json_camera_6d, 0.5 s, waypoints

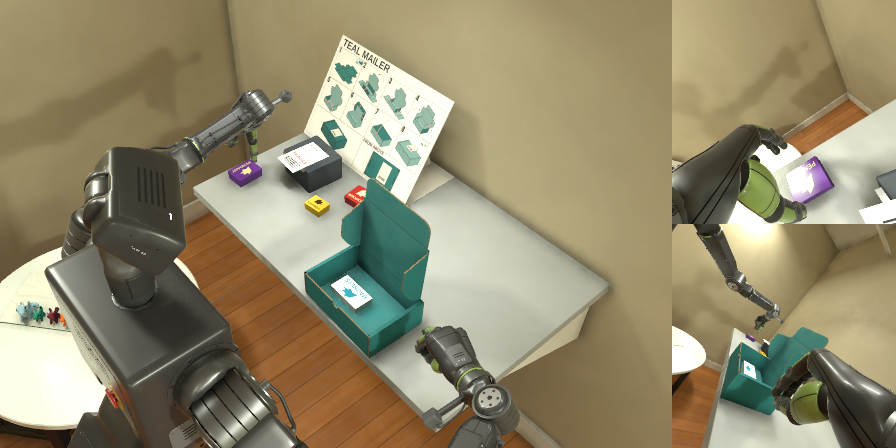R 169 239 1336, -23 16 96, -32 -95 8, 0, tips 15 41 124, 23 50 125, 6 49 125, -10 41 60, -22 40 55. L -244 -196 1844, 0 71 70, 68 51 -53, 76, tips 15 -1 125, 24 -92 125, 7 -92 126, -10 -40 66, -21 -39 60. Base. Camera 2047, -1 -71 -70
{"right": {"position": [0.169, 0.239, 1.336], "rotation": [-0.920, 0.285, -0.270, -0.316, -0.945, 0.079], "gripper": 0.000, "thumb": [0.015, 0.041, 0.124], "index": [0.023, 0.050, 0.125], "middle": [0.006, 0.049, 0.125], "ring": [-0.010, 0.041, 0.060], "little": [-0.022, 0.040, 0.055]}, "left": {"position": [-0.244, -0.196, 1.844], "rotation": [0.733, -0.477, 0.485, 0.680, 0.512, -0.525], "gripper": 0.076, "thumb": [0.015, -0.001, 0.125], "index": [0.024, -0.092, 0.125], "middle": [0.007, -0.092, 0.126], "ring": [-0.010, -0.040, 0.066], "little": [-0.021, -0.039, 0.060]}, "base": [0.000, 0.000, 0.000]}

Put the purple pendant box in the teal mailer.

{"right": {"position": [0.169, 0.239, 1.336], "rotation": [-0.920, 0.285, -0.270, -0.316, -0.945, 0.080], "gripper": 0.000, "thumb": [0.015, 0.045, 0.123], "index": [0.023, 0.048, 0.124], "middle": [0.006, 0.048, 0.124], "ring": [-0.010, 0.041, 0.060], "little": [-0.021, 0.040, 0.055]}, "left": {"position": [-0.243, -0.145, 1.898], "rotation": [0.733, -0.480, 0.481, 0.680, 0.516, -0.521], "gripper": 0.075, "thumb": [0.015, -0.001, 0.125], "index": [0.024, -0.092, 0.125], "middle": [0.006, -0.092, 0.126], "ring": [-0.010, -0.040, 0.066], "little": [-0.021, -0.039, 0.060]}, "base": [0.000, 0.000, 0.000]}
